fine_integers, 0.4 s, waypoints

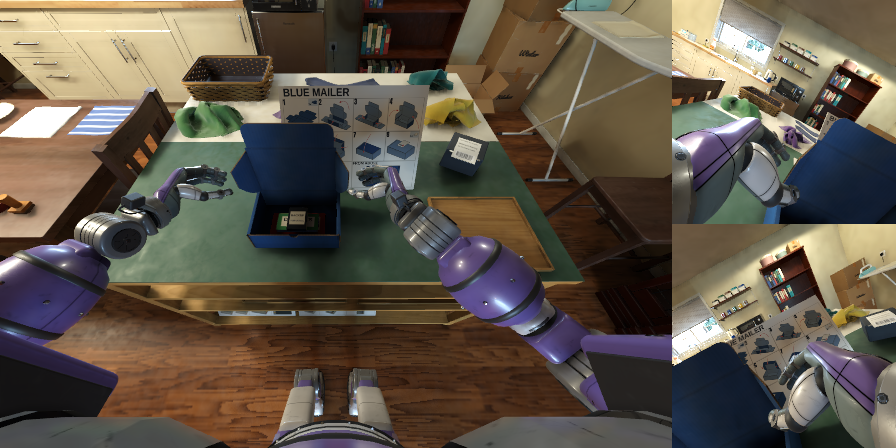R 473 -52 180, 43 77 -46, 89 -45 8, 37, tips 15 20 124, 21 72 125, 4 74 125, -12 73 122. L 469 268 182, 44 -77 -46, -89 -46 -8, 37, tips 15 -20 125, 21 -73 125, 4 -73 125, -13 -74 121. Base. Head 0 57. Camera 100 0 578, 54 0 -84, 0 -100 0
47312,-5197,18040,-19657,-12670,-12508,3741,1520,2048,12423,2132,7221,12519,447,7357,12486,-1208,7330,12189,46945,26837,18201,19624,-12601,12639,3739,1527,-2033,12480,2147,-7257,12538,351,-7286,12512,-1263,-7372,12135,0,0,0,-3,9991

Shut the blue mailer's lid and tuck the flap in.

47892,-6749,18055,-18933,-13436,-12079,3762,1510,2039,12422,2127,7247,12524,450,7359,12482,-1205,7299,12175,47721,28177,18189,18943,-13339,12176,3753,1536,-2040,12480,2146,-7318,12544,352,-7288,12508,-1272,-7338,12134,-1,13,1,-6,9989
